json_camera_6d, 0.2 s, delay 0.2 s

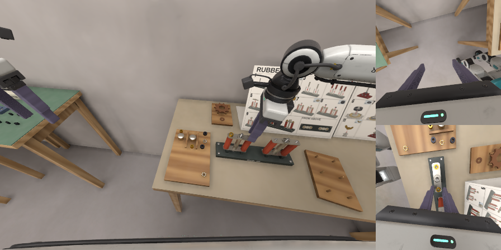R 235 36 454, 0 67 74, 39 -69 62, 27. L -459 -28 386, 0 66 75, 98 15 -13, 92. Base. Head -1 48. Camera 498, 0 -67 -75
{"right": {"position": [0.235, 0.036, 0.454], "rotation": [-0.922, -0.287, 0.258, 0.386, -0.685, 0.618], "gripper": 0.027}, "left": {"position": [-0.459, -0.028, 0.386], "rotation": [0.202, -0.733, 0.650, 0.979, 0.151, -0.134], "gripper": 0.092}, "base": [0.000, 0.000, 0.000], "head": [-0.016, 0.842]}

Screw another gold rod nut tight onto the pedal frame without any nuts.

{"right": {"position": [0.201, -0.003, 0.433], "rotation": [-0.994, -0.080, 0.075, 0.110, -0.740, 0.663], "gripper": 0.027}, "left": {"position": [-0.459, -0.028, 0.385], "rotation": [0.202, -0.733, 0.650, 0.979, 0.151, -0.134], "gripper": 0.092}, "base": [0.000, 0.000, 0.000], "head": [-0.016, 0.842]}
